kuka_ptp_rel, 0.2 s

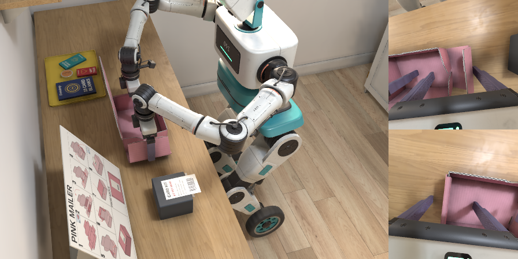R joints 103 22 -108 87 -77 77 -113, 493 -87 14, 0 1 -100, 9 100 1, 126. L joints 89 35 -81 87 -86 92 -133, 510 145 54, -2 -15 -99, 8 99 -15, 122. Torso joints 266. Base. Camera 748 1175 1199, -26 -65 -72, -93 37 1

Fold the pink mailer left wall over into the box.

R: GRIP(128.0)
L: PTP_REL {A1 1.99, A2 -2.28, A3 0.88, A4 -1.00, A5 1.18, A6 1.90, A7 1.74}
L: GRIP(120.0)
